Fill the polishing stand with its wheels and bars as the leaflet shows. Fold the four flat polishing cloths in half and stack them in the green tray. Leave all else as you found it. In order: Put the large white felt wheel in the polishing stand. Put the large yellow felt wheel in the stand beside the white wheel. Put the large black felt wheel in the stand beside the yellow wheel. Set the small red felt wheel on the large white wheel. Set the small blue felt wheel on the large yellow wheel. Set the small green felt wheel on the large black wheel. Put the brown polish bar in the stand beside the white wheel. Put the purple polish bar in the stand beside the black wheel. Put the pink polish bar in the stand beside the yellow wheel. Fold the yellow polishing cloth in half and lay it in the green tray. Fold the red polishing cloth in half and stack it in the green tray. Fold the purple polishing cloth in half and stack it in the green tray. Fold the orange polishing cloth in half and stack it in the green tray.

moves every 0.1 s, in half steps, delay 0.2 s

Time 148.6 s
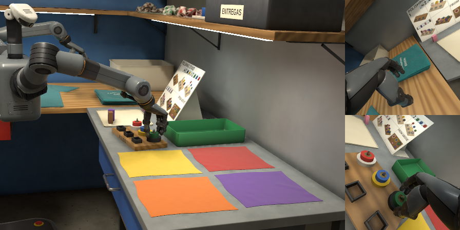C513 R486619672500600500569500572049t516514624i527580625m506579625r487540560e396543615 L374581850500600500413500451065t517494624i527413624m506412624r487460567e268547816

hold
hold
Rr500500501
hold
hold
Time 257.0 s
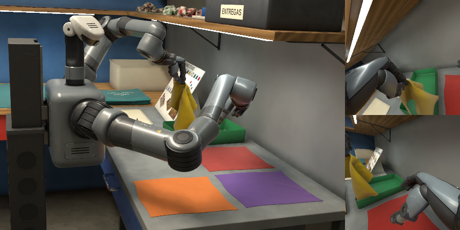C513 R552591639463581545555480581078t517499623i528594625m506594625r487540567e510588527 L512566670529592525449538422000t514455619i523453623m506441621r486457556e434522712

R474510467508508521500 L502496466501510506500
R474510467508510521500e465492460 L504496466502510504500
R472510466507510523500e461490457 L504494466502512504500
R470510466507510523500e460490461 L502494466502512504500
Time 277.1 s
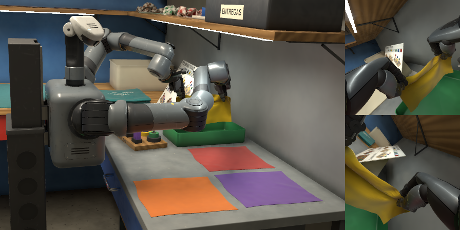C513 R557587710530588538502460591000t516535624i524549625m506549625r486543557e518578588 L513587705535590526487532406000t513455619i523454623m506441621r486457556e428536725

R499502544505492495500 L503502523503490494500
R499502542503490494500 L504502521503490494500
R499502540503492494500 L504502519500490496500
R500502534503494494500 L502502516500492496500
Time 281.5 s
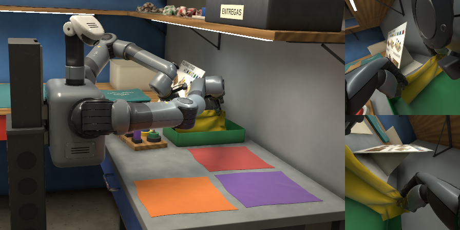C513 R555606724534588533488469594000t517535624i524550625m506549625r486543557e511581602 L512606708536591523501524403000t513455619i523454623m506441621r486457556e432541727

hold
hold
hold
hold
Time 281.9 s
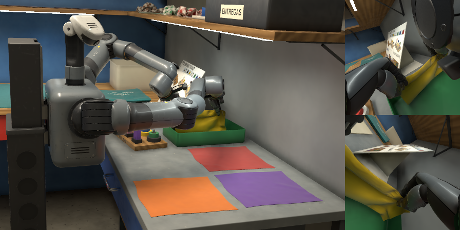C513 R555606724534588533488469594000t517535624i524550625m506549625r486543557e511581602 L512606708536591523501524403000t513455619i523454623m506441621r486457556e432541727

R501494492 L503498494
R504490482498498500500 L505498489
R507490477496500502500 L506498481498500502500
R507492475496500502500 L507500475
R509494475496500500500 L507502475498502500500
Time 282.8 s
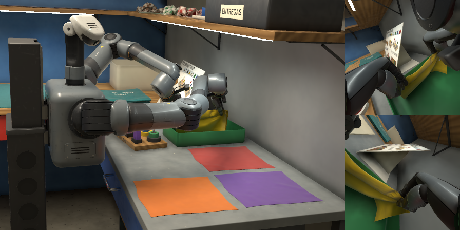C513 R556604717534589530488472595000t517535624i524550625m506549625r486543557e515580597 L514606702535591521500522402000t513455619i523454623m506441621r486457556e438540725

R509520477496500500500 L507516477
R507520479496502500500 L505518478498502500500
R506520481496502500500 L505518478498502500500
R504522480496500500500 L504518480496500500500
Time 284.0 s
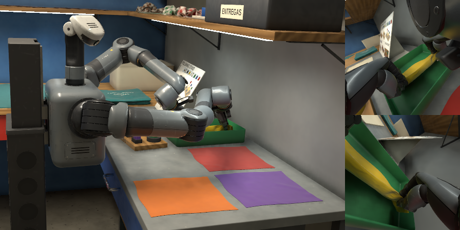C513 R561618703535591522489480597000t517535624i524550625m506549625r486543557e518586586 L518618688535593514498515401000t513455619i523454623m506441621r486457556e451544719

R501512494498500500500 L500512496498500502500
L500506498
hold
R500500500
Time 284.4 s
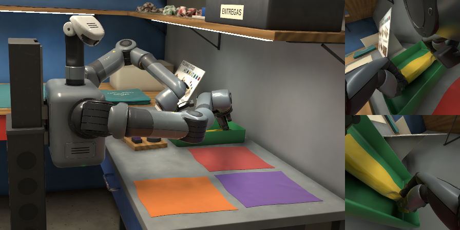C513 R561622702535591521489482598000t517535624i524550625m506549625r486543557e518587585 L519622687534593513498514401000t513455619i523454623m506441621r486457556e454546719

hold
hold
Rt505535484m500484490 L500498500500500498500t506484494i499514493
Rt503525490i499490496m500492494r500499502 Lt505492497i500506497m500502499r500501502
R500500500498500500500t501505497i501507500m500509499r500497506 Lt503508503i501489501m500495502r500501505
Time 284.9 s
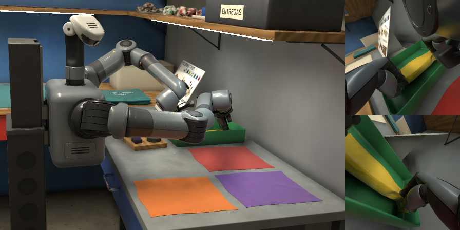C513 R561622701535591520489482598000t517535624i524550625m506549625r486543557e518587585 L519622686534593512498514401000t513455619i523454623m506441621r486457556e454546719

Rt500491499i502518500m500515500r500499507 Lt501519504i502479501m500491503r500503508
Rt500487500i502519500m500519500r500499505 Lt501521504i502480501m500490503r500501506
Rt500485501i502516499m500515500r500499505 Lt502515503i501485501m500494502r500501505
Rt500493501i501506500m500508500r500499504 Lr500500504
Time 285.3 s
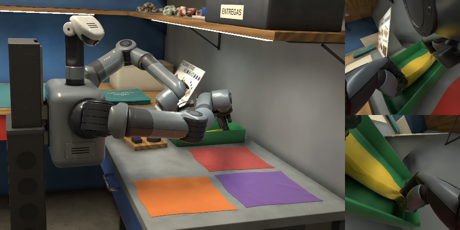C513 R562622701535591520489483598002t517537623i524555625m506556624r487541561e518587585 L519622686535593512498514401003t515461621i524446624m506437623r487458561e454546719

R500498500t500498500m500502500
R500490502 L498490500
R500480502t500501500 L500480500
R500470502 L500470500
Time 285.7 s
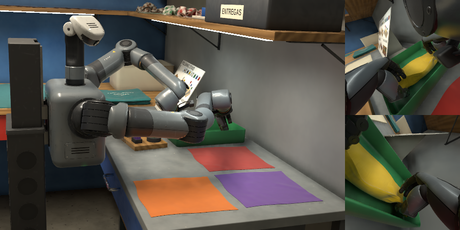C513 R562622701535591520489483598030t517524624i526570625m506570625r487540567e518587585 L519622686535593512498514401028t516476624i526431625m506431625r487459567e453546719

R502464500 L502466502
R502464498 L502464500
R504464497 L504464497e491480495
R507462495 L507464493
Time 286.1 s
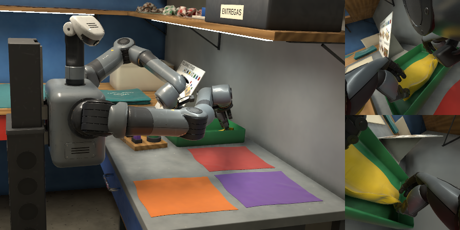C513 R562616702536591520489483598029t517524624i526569625m506569625r487540567e518584586 L519616687535593512498514401028t517476624i526431625m506431625r487459567e451543719

R507464491 L507464491
R507470491 L507470491
R505476493 L507476493
R502488496 L502488496
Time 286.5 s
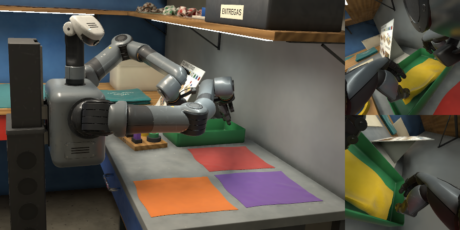C513 R563609701536591519490483598029t517524624i526569625m506569625r487540567e519581586 L520609685535593512498514401028t517476624i526431625m506431625r487459567e450540718

L500496498
hold
hold
R504498486500506502500t500498500i500502500m500502500 L502498498500506502500t500502500i500498500m500498500
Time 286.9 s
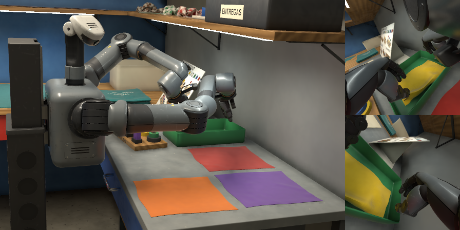C513 R564606700535591520490483598029t517524624i526569625m506569625r487540567e519579585 L521605684535593512498514401028t517476624i526431625m506431625r487459567e450539717

R507496473500512504500t500492500i501508500m500508500 L505496495500512504500t500508500i501492500m500493500
R513494459500518504500t500486500i501513500m500513500 L505494493500516504500t500513500i501487500m500487500
R516492452497520506500e509490461 L505494491500518504500t500512500i501488500
R517492446497524508500m500507500 L507494491499522506500
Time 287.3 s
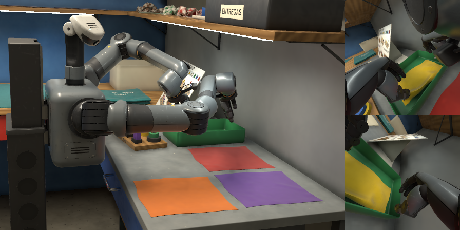C513 R565605696535592517496483598037t517520624i526574625m506574625r487540567e520579583 L521605684533594510492513401037t517480624i526426625m506427625r487459567e449539717

R515492443497526508500 L507494491499524508500
R513496441497526508500i500501500 L509494491497524508500
R513496441497524508500 L511496489499522506500
R513496441497524508500 L515496492499522506500
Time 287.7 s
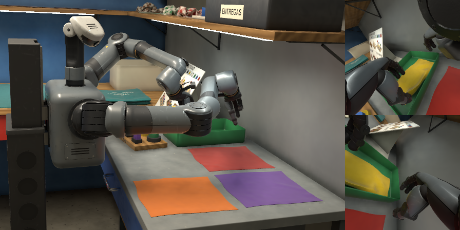C513 R569604684533594509515485598056t517511624i527582625m506583625r487540567e521578574 L523604682530595504475512404056t517489624i527417625m506417625r487459567e446539719

R511498443499526508500 L515496492499524506500
R509498445499526508500 L515498492499524508500
R507498444499524508500 L517498492501522506500e498496502
R507500444499524508500 L519498492501522506500
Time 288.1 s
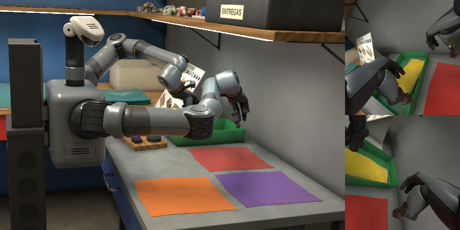C513 R571603671528596503534488593056t517510624i527583625m506583625r487540567e522578564 L526603679525597499458510410056t517490624i527417625m506417625r487459567e445540721

R505500444499526508500 L519500490501524506500
R502500446501526508500 L521500490501524506500
R500500448501524508500e494492463 L523500491501522506500e504504500
R500502446501526510500 L525502489503524506500
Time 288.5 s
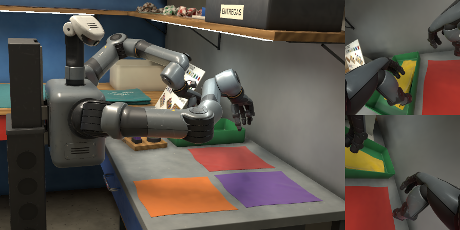C513 R572603658523597498552490585056t517510624i527583625m506583625r487540567e521577556 L530603677519598496443508418056t517490624i527417625m506417625r487459567e445540721

R499504443501528510500 L528504487503526506500
R499508443503528508500 L530506487503526506500
R497510443503528508500 L530510487503526506500
R495512443503528508500 L532512484503526506500
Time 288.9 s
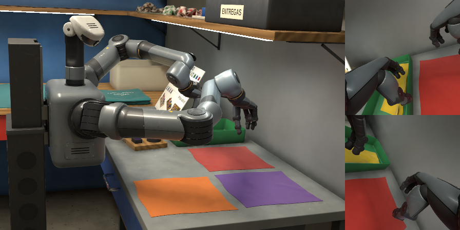C513 R572604646515599495568493573056t517510624i527583625m506583625r487540567e520577548 L536604675513599495428506431056t517490624i527417625m506417625r487459567e447541721

R492514447503528508500 L534514484503526506500
R492516451503528508500 L532516484503524504500
R491518455503526506500 L532516484503522504500
R491518461503522506500 L528518485503522504500
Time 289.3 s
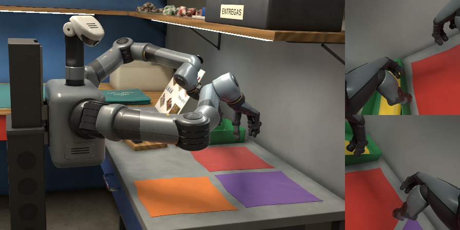C513 R571607634508600496582496556056t517510624i527583625m506583625r487540567e517578539 L543607672506600496416503446056t517490624i527417625m506417625r487459567e451544719

R492518467503520506500 L526518487504520502500
R493520475503518504500 L521520490504516502500
R492520483502514502500e494500485 L517520492502512502500
R493522487502510502500e495500487 L512520497502510502500
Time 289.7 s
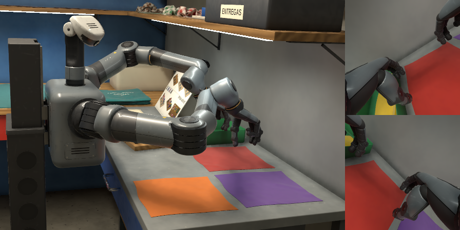C513 R569610627503600497590498543056t517510624i527583625m506583625r487540567e514579533 L548610669503600498409502458056t517490624i527417625m506417625r487459567e456547717

R493522491502508502500 L510522499502508500500
R495526495502508502500 L508526499500506500500
R497528496502508502500 L508528499500506500500
R497532496500506502500 L506532501502506500500
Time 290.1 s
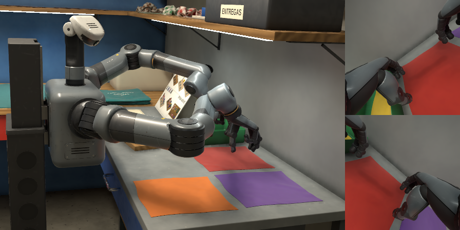C513 R567616624501600499594499534056t517510624i527583625m506583625r487540567e513579530 L551616668501600499406501467056t517490624i527417625m506417625r487459567e459550716

R496532498500504502500 L506532501502504500500
R496532498502504500500 L504530498
R496530498 L502530500500502500500
R498522498 L500524500
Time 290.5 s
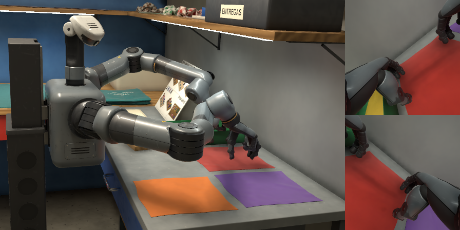C513 R566623623500600500595500530056t517510624i527583625m506583625r487540567e512582529 L553622668501600500405501470056t517490624i527417625m506417625r487459567e461553716

R500516500 L500516500
R500508500 L500508500
hold
R500500500
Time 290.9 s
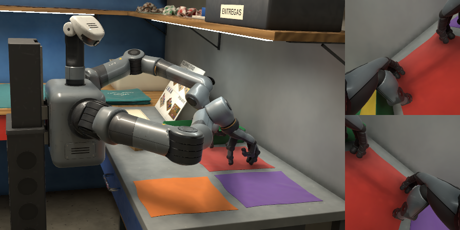C513 R566627623500600500596500529056t517510624i527583625m506583625r487540567e512585529 L553627668500600500404501471056t517490624i527417625m506417625r487459567e462555716

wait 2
R500502500 L500502500
R500504500 L498504500
R500506500 L498506500
R498508500 L500506500
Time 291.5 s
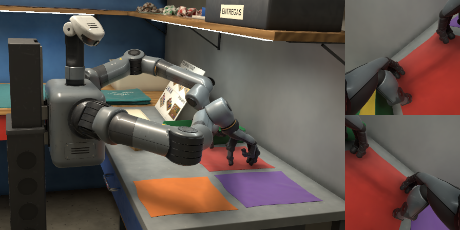C513 R566628623500600501596500529056t517510624i527583625m506583625r487540567e512585529 L553627668501600500404501471056t517490624i527417625m506417625r487459567e462555715

R498508500 L500506500
R500506500 L500506500
R500508500 L500506500
L500508500
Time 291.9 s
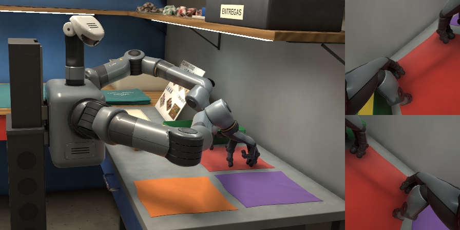C513 R566629623500600501596499529056t517510624i527583625m506583625r487540567e512585529 L553629668501600500404501471056t517490624i527417625m506417625r487459567e462555716

L500508500500500502500m500499500
hold
hold
R500510500
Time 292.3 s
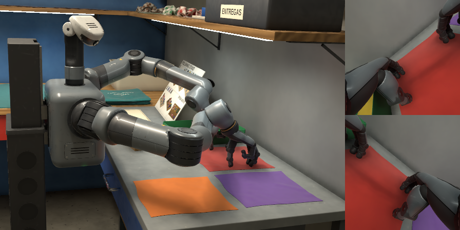C513 R566629623501600501596499529056t517510624i527583625m506583624r487540567e512586529 L553629668501600500404501471056t516490624i527417625m506417624r487459567e463556715

hold
Rt500501499
Lt501500500
Li500501499
Rt500504500i500497500m500497500 Lt501497500i500502499m500502500
Rt500506501i500495500m500495501 Lt500495500i500505500m500505500
Rm500495500 Li499505500
Ri500495500 L502508500i499505500
Rt500501500i500495500m500500499 Lt500495500i500505500m500500501
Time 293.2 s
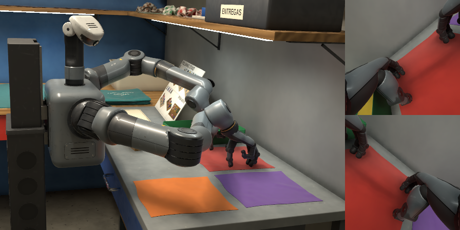C513 R566629623501600501596499529055t517510623i527581625m506583624r487540567e512586529 L553629668501600500404501471055t517489624i527419624m506417624r487459567e463556715

Ri500495500m500502500 Li500504500m500499500
R502508500t501499500i499495500 Li500504500
Ri499494500 Lt501495500i500504500
Li500504500
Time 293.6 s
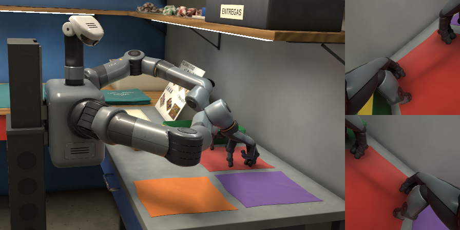C513 R566629623500600501596499529050t516511624i526575625m506581624r487540567e512586529 L553629668501600500404501471048t516486624i526425624m506418624r487459567e463556715

R500510500i499493499 Li500504500
Ri499493499 Lt501495500i500504500
Ri499493499 Li500504501
Ri500495500 Li500504500
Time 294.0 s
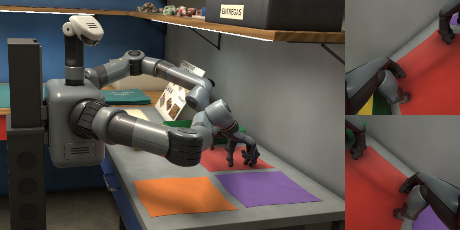C513 R566629623501600501596499529050t516510624i526572625m506582624r487540567e512586529 L553629668500600500404500471046t516486624i526429624m506417624r487459567e463556715

Ri500496500 Lt500494500i499505500
Ri500496500 L500508500t500495500i499507500
R500508500i500496500
Ri500496500 Lt500494499i500502499
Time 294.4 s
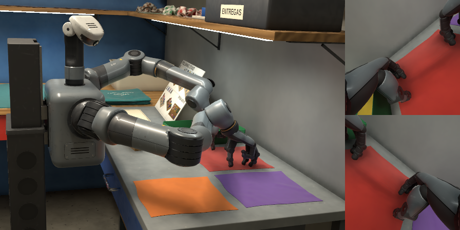C513 R566629623500600501596499529046t516511624i525564624m506582624r487540567e512586529 L553629668501600500404501471042t517483624i525431625m506417624r487459567e463556715

Ri500496500 Lt500495500
Ri500495500 Lt500495500i500500499
Ri500495500
Ri500495500 Lt500495500
